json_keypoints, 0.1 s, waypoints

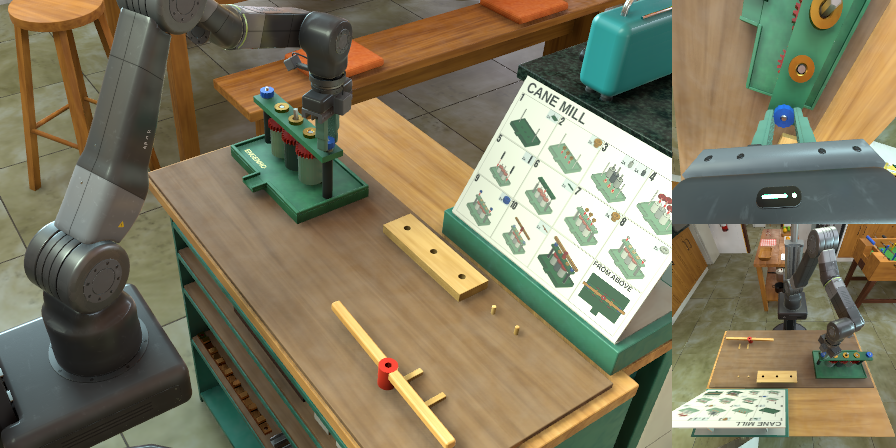R 611 144 174, 0 0 -100, 91 42 0, 27. Base. Camera -90 -961 1019, 43 65 -63, 84 -54 1
{"arm": {"points": [611.5, 144.5, 294.3, 590.1, 134.5, 174.3, 632.8, 154.2, 174.3]}, "base": [0.0, 0.0, 0.000]}

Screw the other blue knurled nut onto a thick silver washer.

{"arm": {"points": [611.8, 145.1, 293.7, 602.5, 149.4, 173.7, 620.4, 140.4, 173.7]}, "base": [0.3, -0.6, 0.001]}
